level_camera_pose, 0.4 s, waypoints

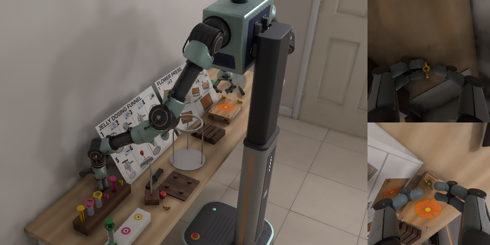R 238 1147 2015, 0 100 0, 99 0 13, 19, tips 0 -18 129, 12 17 130, -12 18 131. L -358 1225 1323, -10 98 16, -48 -19 86, 16, tips 0 17 130, 12 -16 130, -12 -16 130. Base. Camera 1229, 0 56 83, 100 -1 0
R559787754500600500599500513019t500500500i500500500m500500500 L410806581490598516452481586016t500500500i500500500m500500500 B500500500

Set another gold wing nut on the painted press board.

L410806581490598516452481586009t500495500i500505500m500504500
